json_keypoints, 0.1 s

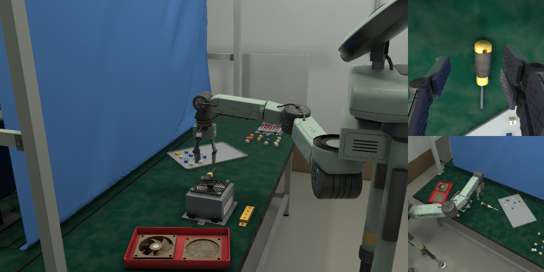R 732 -367 135, 0 -7 -100, 100 5 0, 57. Base. Camera 240 1002 712, 32 -89 -31, -94 -34 -2
{"arm": {"points": [732.1, -358.9, 254.3, 693.7, -368.6, 134.7, 770.2, -365.1, 134.4]}, "base": [0.0, 0.0, 0.000]}

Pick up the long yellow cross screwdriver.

{"arm": {"points": [739.5, -392.6, 234.9, 702.7, -407.0, 115.4, 778.7, -402.3, 115.7]}, "base": [-0.1, 0.0, 0.000]}
